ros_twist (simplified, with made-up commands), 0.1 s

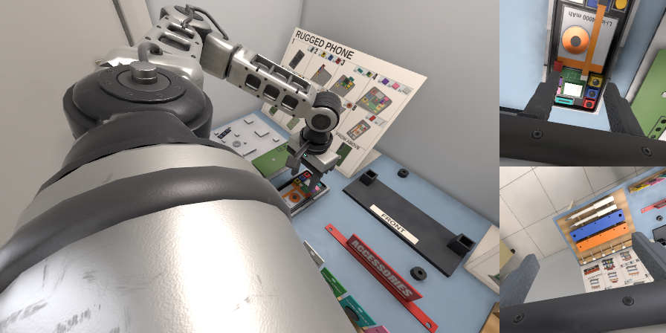R 273 -297 521, 0 0 -100, 0 100 0, 110. L 342 335 55, 0 0 -100, -21 98 0, 52. Base. Head 66 49. Camera 71 71 508, 26 60 -76, 92 -40 0

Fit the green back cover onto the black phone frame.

right_twist: {linear: {x: 0.000, y: 0.000, z: 0.000}, angular: {x: 0.00, y: 0.00, z: 0.00}}
right_gripper: {position: 0.110}
left_twist: {linear: {x: -0.004, y: 0.209, z: -0.006}, angular: {x: 0.00, y: 0.00, z: 0.00}}
left_gripper: {position: 0.086}
cmd_vel: {linear: {x: 0.000, y: 0.000}, angular: {z: 0.00}}
head: {pan: 0.00, tilt: 0.00}
